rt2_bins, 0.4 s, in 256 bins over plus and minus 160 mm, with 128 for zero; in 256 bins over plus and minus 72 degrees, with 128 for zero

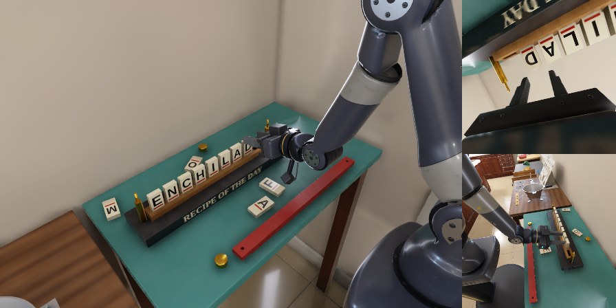R 562 -4 124, 94 -3 -33, 7 99 13, 42. Camera 83 506 626, 59 -52 -62, -68 -73 -3

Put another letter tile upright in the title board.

0 102 139 125 161 159 114 140
